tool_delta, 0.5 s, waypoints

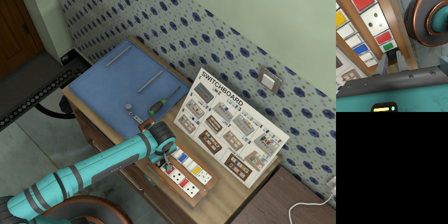R -23 1427 550, 0 100 0, -83 0 -55, 25. Camera 1500, 0 88 47, 100 0 0

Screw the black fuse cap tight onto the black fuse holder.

R500500500500500406475
